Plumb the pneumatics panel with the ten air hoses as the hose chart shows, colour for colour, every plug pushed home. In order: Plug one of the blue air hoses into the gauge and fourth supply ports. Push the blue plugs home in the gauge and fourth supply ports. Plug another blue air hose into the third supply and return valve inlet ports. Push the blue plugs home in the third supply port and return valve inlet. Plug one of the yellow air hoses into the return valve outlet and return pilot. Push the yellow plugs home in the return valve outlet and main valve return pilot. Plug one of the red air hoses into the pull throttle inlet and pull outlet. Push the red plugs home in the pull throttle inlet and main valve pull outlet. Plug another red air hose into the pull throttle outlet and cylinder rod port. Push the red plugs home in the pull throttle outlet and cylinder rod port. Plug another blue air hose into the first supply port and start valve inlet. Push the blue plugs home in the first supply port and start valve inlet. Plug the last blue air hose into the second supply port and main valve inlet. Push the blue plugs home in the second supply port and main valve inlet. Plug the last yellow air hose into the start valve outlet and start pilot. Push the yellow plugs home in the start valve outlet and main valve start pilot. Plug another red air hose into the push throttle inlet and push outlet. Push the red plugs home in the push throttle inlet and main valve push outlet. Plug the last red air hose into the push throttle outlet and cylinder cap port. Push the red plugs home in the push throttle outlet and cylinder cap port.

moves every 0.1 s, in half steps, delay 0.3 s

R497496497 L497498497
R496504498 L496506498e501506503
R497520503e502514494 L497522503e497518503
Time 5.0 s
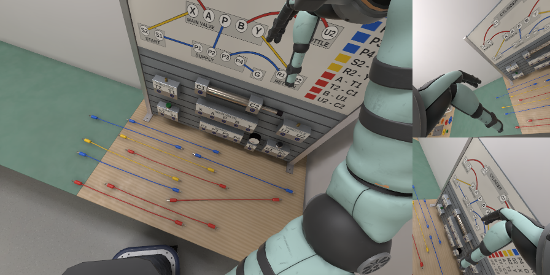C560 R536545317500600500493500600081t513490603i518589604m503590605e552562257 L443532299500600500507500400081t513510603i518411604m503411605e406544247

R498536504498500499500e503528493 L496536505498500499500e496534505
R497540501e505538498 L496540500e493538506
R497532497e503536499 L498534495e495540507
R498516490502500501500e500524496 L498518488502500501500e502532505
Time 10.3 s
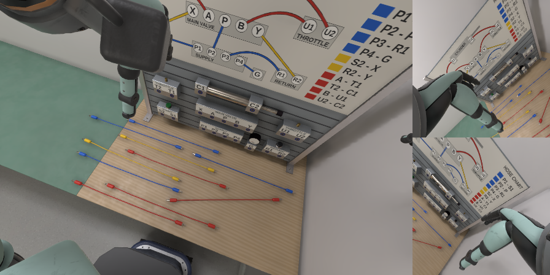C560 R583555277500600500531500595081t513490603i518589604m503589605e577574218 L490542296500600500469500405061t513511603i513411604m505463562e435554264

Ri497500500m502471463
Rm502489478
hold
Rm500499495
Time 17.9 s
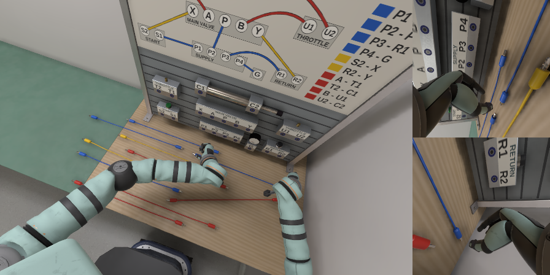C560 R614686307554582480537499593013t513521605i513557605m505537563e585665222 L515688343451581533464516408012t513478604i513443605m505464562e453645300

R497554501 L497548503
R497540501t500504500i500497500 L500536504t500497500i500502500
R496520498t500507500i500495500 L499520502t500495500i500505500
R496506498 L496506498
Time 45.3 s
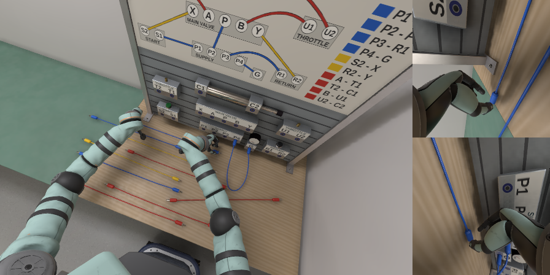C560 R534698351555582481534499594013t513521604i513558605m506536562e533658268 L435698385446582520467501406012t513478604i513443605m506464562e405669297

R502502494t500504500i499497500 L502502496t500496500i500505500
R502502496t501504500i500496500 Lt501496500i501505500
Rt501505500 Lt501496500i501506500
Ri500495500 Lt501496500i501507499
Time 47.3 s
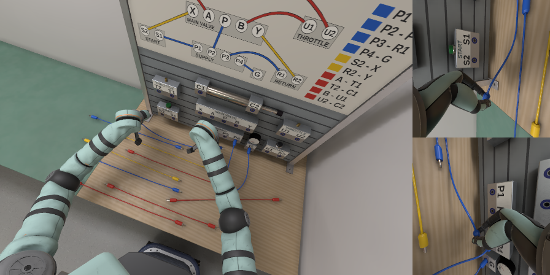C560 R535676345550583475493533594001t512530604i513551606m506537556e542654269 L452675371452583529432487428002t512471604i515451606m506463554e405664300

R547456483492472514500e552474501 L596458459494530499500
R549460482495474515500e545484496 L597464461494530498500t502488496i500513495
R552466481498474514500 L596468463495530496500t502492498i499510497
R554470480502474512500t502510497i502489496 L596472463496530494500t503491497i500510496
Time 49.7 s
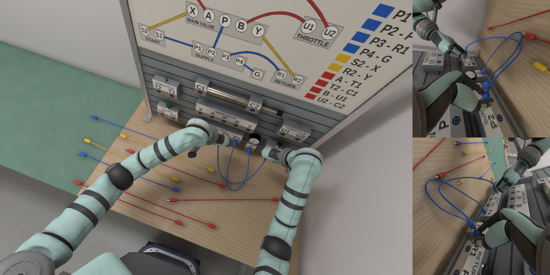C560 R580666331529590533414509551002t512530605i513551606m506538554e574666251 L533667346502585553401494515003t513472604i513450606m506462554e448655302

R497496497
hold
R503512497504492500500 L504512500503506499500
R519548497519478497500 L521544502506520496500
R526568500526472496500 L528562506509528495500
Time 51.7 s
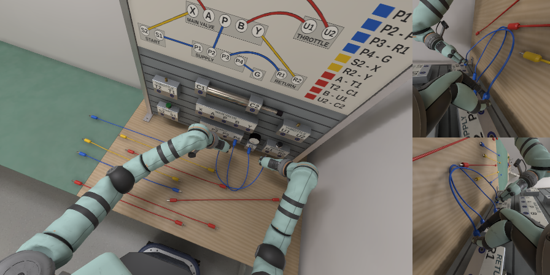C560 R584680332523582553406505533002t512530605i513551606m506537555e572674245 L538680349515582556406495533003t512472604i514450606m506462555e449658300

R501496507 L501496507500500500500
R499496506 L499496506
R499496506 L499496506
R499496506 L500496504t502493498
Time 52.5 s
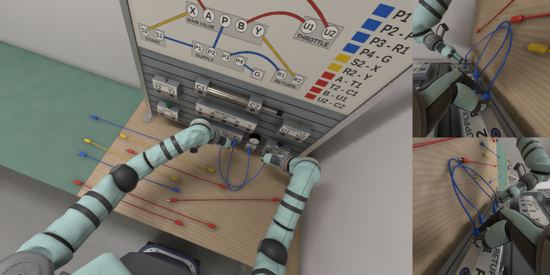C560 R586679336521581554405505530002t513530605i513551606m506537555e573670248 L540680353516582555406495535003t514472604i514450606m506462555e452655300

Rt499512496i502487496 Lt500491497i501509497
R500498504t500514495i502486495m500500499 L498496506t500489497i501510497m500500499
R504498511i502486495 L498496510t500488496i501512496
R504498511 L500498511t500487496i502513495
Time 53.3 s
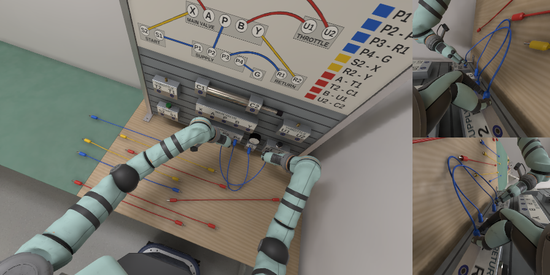C560 R587679338521581554405505529002t513530604i513551606m506538553e573668250 L541679354516582555406495535002t515471604i514450606m506462554e454653300

hold
hold
hold
Rt498514496 Lt499488496i503515494
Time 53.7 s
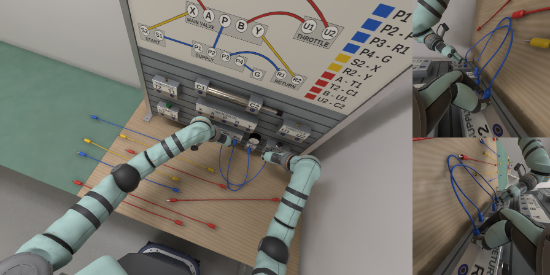C560 R587679338521581554405505529001t514530604i513551606m506538553e573668250 L541679355516582555406495535001t515470604i513450606m506462553e454653300

hold
hold
L496496500
hold
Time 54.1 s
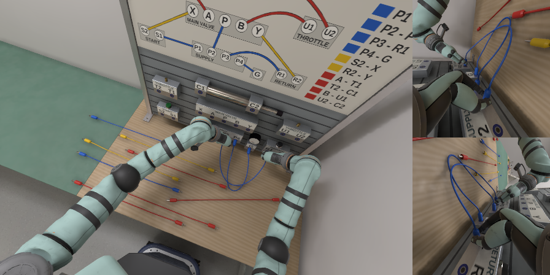C560 R587679338521581554405505529001t514530605i513551606m506538553e573668250 L541679355516582555406495535001t515470604i513450606m506462553e454653300

Rt497514495i503485495 L498498504
L499498506
hold
hold
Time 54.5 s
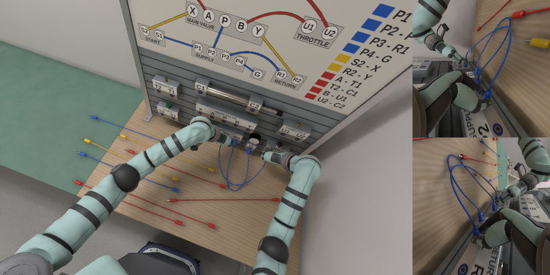C560 R587679338521581554405505529001t514530605i513551606m506538553e573668250 L541679355516582555406495535002t514471604i514450606m506462553e454653300

L499498502
L500498500
L500498504
L499498506
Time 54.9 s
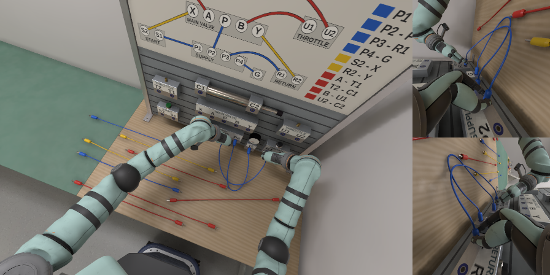C560 R587679338521581554405505530001t514530605i515551606m506538553e573668250 L541679355516582555406495535002t514471604i514451606m506462553e454652300

L499498506
hold
hold
hold
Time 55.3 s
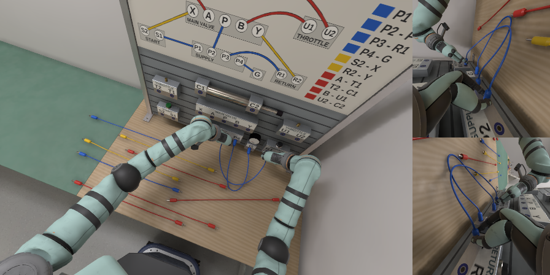C560 R587679338521581554405505530001t514530605i515551606m506538553e573668250 L541679356516582555406495535002t514471604i514451606m506462553e455652300

R499498502t499507498i500493498 Lt499493498i500507498
R498498499t501500500i500499500 L497500497t499500500i500501500
R491500485t500499500i500501500 L490502478t500501500i500499500
R486502472t500498500i500501500 L484504462t500502500i500499500
R487498470t500498500i500502500e493522486 L485500463i500499500
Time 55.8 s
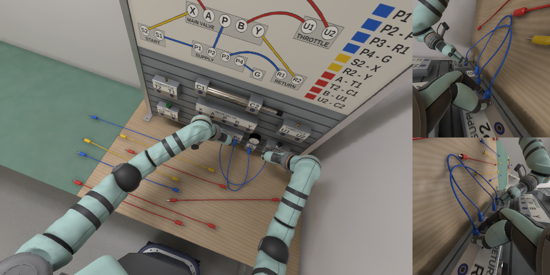C560 R587679338521581554405505530002t514530605i515552606m506538553e573668250 L541679356516582555406495534003t514472604i514450606m506462553e455652300

R490494478t500498500i500502500 L490494474
R492496488t500498500i500501500m500499503 Li500498500m500501502
Ri499499499m500500505 L497498497t499500500i499499499m500500505
Rt499499499i498499499
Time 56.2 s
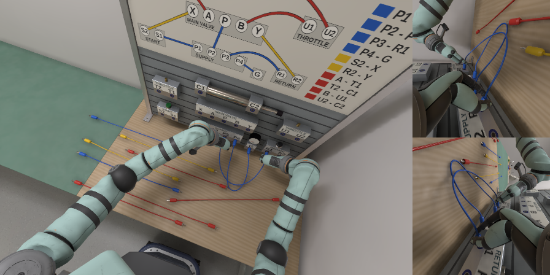C560 R585680334521581554405505530006t513527605i515554606m506538553e572673246 L539680349516582555406495534006t514474604i514448606m506462553e449658300

Rt499505499i498495499m499500507 Lt499498500i500505499m499500507
Rt499506500i499495500 Lt499496500i500505500
Rt500505500 Lt499496500
Rt500505500i500495500m500500501 Lt499496500i500505500
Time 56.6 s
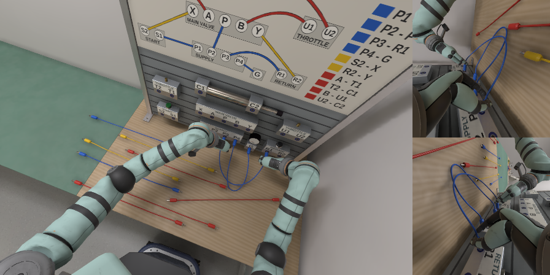C560 R585680333521581554405505530007t513526605i514553605m506537558e572674246 L539680349516582555406495534006t513474604i513447605m506463558e449658300

Rt500505500i501495500 Lt500496500i501505500
R498496499t500505500i501494500 Lt500496500i501505500
Rt500506500i501494499 Lt500495500i501506499
Rt500508499i501493498 Lt500494500i501506498
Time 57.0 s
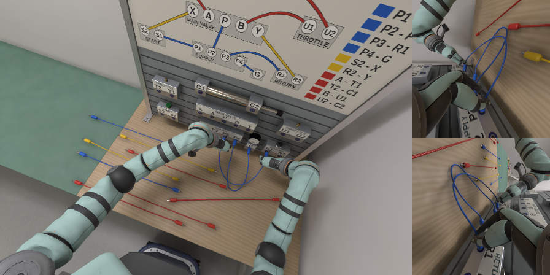C560 R585680333521581554405505530000t513532605i513547606m505537562e572674246 L539680349516582555406495534000t512469604i513453606m505463562e449658300

Rt500510497i501491497 Lt500493499i501507498
Rt501518492i503481492m500500498 Lt500492497i501509497
Rt503528487i506471485m500500497 Lt502483493i503519492m500500498
Rt503531485i506470483 Lt503473487i505528486m500500497
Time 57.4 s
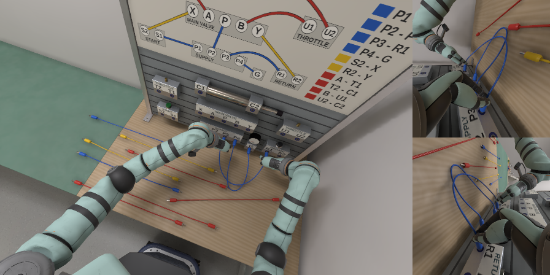C560 R585680333521581554405505530000t513534606i514546606m505537562e572673246 L539680349516582555406495535000t513468606i514454606m505463562e449658300

Rm500500497 Lt504470485i506530483
Lm500500497
Rm500500497
Lm500500497
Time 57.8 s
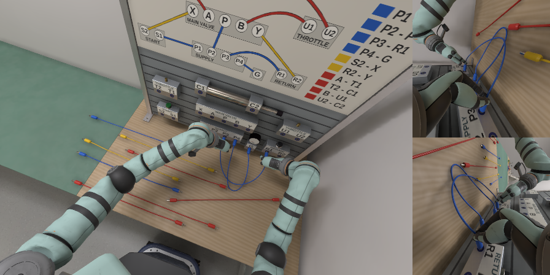C560 R585680333521581554405505530000t513536605i514543605m505537559e572673246 L539680349516582555406495535000t513466605i514458605m505463559e449658300

Rm500500497
R497496501 L498498504m500500498
R499498506m500500498 L499498506m500500498
R500498511m500500498 L500498511m500500498
R503498514m500501498 L502498516m500500498
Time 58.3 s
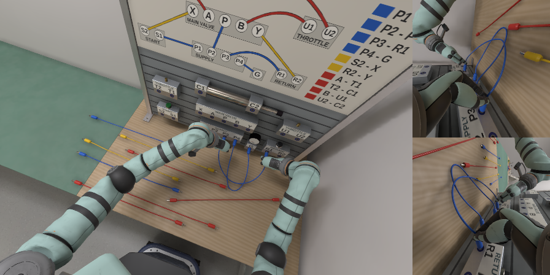C560 R585680333521581554405505530000t513536605i514543606m505537555e572673246 L539680349516582555406495535000t513466605i514458605m505463556e449658300

R505500519 L502500520
R508502523 L503502523i505527484m500499499
R508502523 L503504523
R509502524t502529485 L503506523
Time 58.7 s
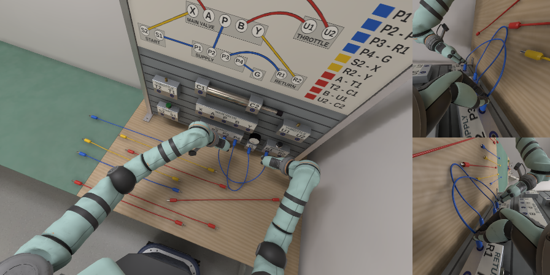C560 R585679334521581554405505529000t514536605i515543606m505537553e572672247 L539679350516582555406495535000t513466605i515458605m505463554e451656300

R504504517 L503504519
Lt501473486
hold
hold
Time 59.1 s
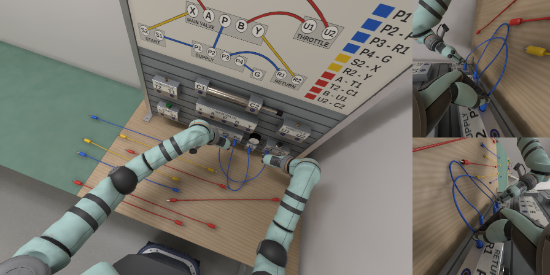C560 R586680335521581554405505529000t516537605i515544606m505538553e572670249 L540680351516582555406495535000t515465605i515458605m505462553e453655300

R501502509t500525488i504473485m500500501 L497502507500500500500t501476488i504523487
R497502501t499509495i502488494m500499504 L495502502t499490495i501509495m500501504
R497500501t497491499i499506499m500498507 L496502500t498507499i499491500m500500506
R496496498t497485499i498513499m500500505 L494496499t498513500i498485500m500501508
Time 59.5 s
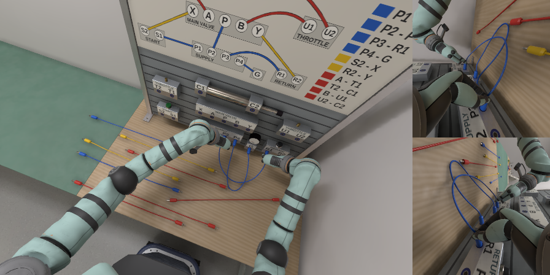C560 R586680335521581554405505529000t516537605i515545606m505538553e572670248 L540680351516582555406495535000t515465605i515458605m505462553e452655300

R493484491t496485499i496514499m500500505 L492484492t498515500i498483500m500502504
R492474483500502500500t498489500i497511500m500500504 L492474483501498498500i499487500m500501503
R486468477497510501500t499496500i499503500m500500502 L488472477501490498500t500504500i500496500m500500502
R480468472495518502500m500500501 L480472476500480496500i500501501
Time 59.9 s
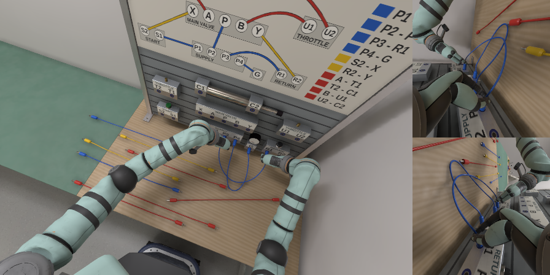C560 R586680335521581554405505530004t514528604i514552605m505537559e573672247 L539680352515582554406495535004t513473604i513449605m505463560e450656301

R467466466493532506500e491518492 L462472477498468495500t500499501
R454462465489542506500t500501500e486518492 L442472477497458492500i500502500
R443466471489544506500e485512500 L420478487497454492500t500499500
R437474475489544506500e480510507 L406484496496456494500
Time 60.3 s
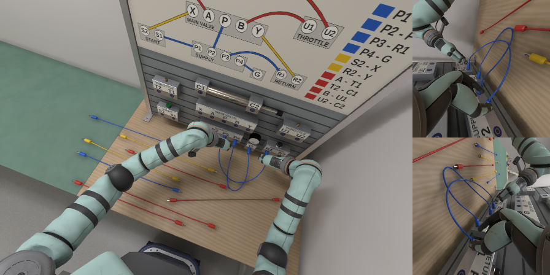C560 R583674330526583549408505540014t512521604i513558605m505536562e573675244 L536674347511582556403497524014t513479604i513441605m505464562e445659301

R435482483490542502500 L398490504495458496500
R437488490491538501500 L395494511497460497500
R438496493493534501500 L395500516498464499500
R440500498494532499500 L396502518498466499500
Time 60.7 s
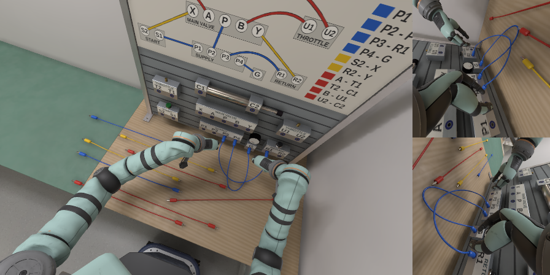C560 R571668323536588532427506568013t512521604i513558605m505536562e568678245 L517670345497583555400503491013t513478604i513443605m505464562e432666300

R443504501494532498500 L395504520497468501500
R445506502497530497500 L395506520497468501500
R446510503500530496500 L395508522497468501500
R447512506500530496500e477496514 L395508522497468501500
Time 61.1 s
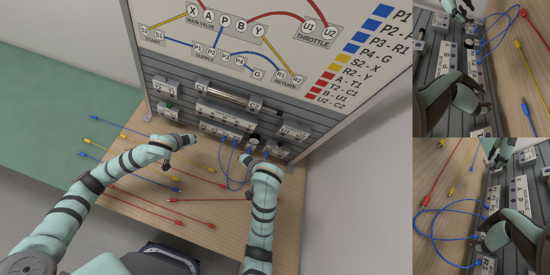C560 R556668322544589514450511586013t512522604i513558605m505536562e561678249 L491671349483584551408505462013t513478604i513443605m505464563e417670298

R449516506500530496500e489488515 L396510523498470504500
R451518507502530494500e487488514 L398514524498470504500
R453520508504530495500e482488516 L400516524498468504500
R455522509504532495500e477488518 L400516524500466504500
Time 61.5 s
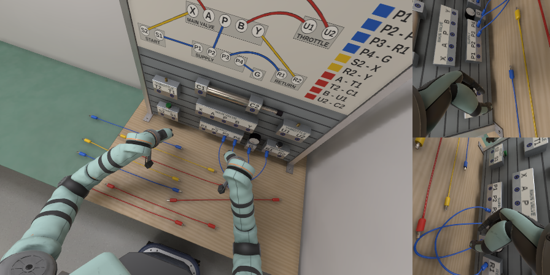C560 R546671323549587504470512594013t512522604i513558605m505536562e554678252 L471673353473585545418504443013t513478604i513443605m505464563e404672294

R457528510505536493500e465494515 L403520523500462504500
R458532510508538491500 L407524523500460504500
R466534509512542492500 L417528521501458507500
R473534508512542492500 L434530517503458508500
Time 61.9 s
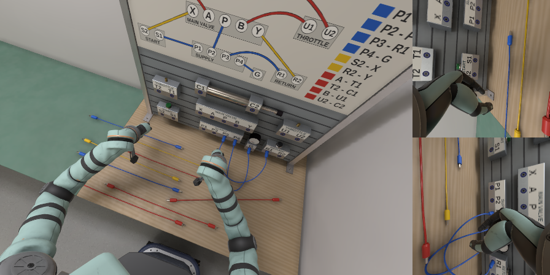C560 R535676325553585494495511599013t512522604i513558605m505536562e547676255 L448678359461585536434502425013t513478604i513443605m505464563e394673289

R483526504509534493500 L460524511504464506500
R493516501509524495500e484492506 L483516504502474505500
R499508497505512498500e499492506 L496506500
R502500496 L501500498
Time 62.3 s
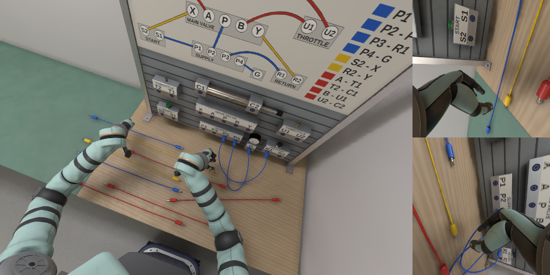C560 R528685328554582482529502596013t512522604i513558605m505536562e536676257 L430685363448583521463501407013t513478604i513443605m505464563e393676287

hold
hold
hold
hold
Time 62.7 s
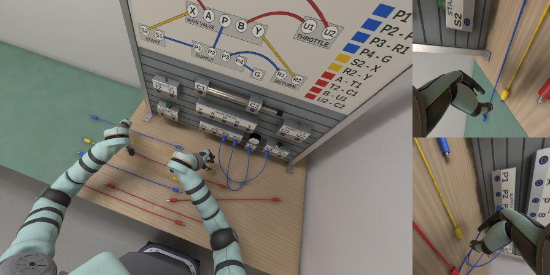C560 R527686328554582481534499594013t512522604i513558605m505536562e536675257 L429686363446582519468501405013t513478604i513443605m505464563e394676287

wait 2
R503498497 L506496496
R506498496
L503494497500498500500
hold
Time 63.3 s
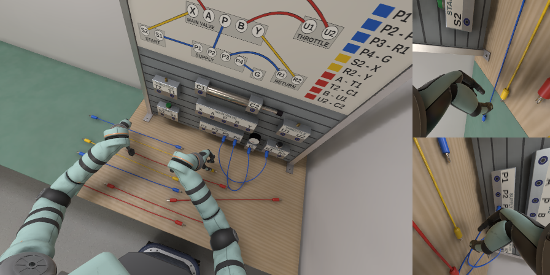C560 R528686328554582481534499594013t512522604i513558605m505536562e536675257 L429686363446582519468501405013t513478604i513443605m505464563e395676287

hold
R501516498 L499516497500502500500
R501534498 L499536497500504500500
R501544498500498500500 L501544498500504500500
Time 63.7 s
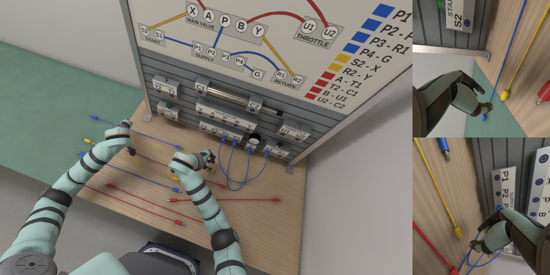C560 R528686328554582481534499594013t512522604i513558605m505536562e536676257 L429686363445582518469501405013t513478604i513443605m505464563e395676287

R501546498 L502544496500504500500
R502534496502498501500 L502534496
R502520496t500502500i500499500 L501520498t500498500i500502500
R501510498t500504500i500497500 L502510496t500496500i500504500
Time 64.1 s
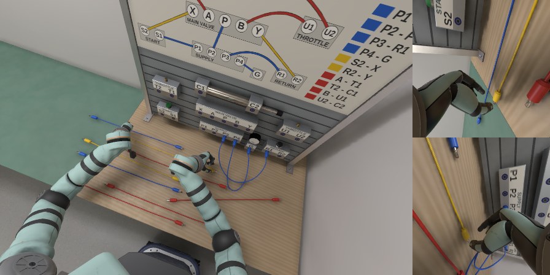C560 R528695328555582481534499594013t512522604i513558605m505536562e539677255 L429695363446582519467500406013t513478604i513443605m505464563e393678284

R499504497 L502502496t500496500i500504500
Rt501504500i500497500 L501502498t500496500i500505500
Rt501504500i500496500 Lt501496500i501506500
Rt502504500 L501502498500500500500t501496500i501507500
